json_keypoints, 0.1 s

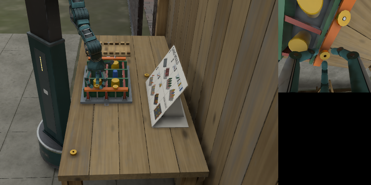R -116 -441 110, -16 -14 -98, -75 -63 21, 41, tips 0 -28 152, 26 15 152, -25 14 152. Base. Camera -1028 -1502 1054, 63 52 -58, 66 -75 5
{"arm": {"points": [-97.5, -423.9, 227.3, -93.0, -421.4, 103.5, -139.1, -459.7, 116.3], "thumb": [0.0, -28.4, 152.2], "index": [25.5, 14.7, 152.3], "middle": [-25.1, 14.5, 152.1]}, "base": [0.0, 0.0, 0.000]}

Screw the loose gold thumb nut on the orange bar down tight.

{"arm": {"points": [-105.6, -418.6, 228.0, -103.2, -414.2, 104.3, -128.4, -468.7, 117.1], "thumb": [0.0, -28.8, 152.1], "index": [25.8, 14.6, 152.4], "middle": [-25.2, 14.8, 152.1]}, "base": [0.2, 0.0, 0.000]}
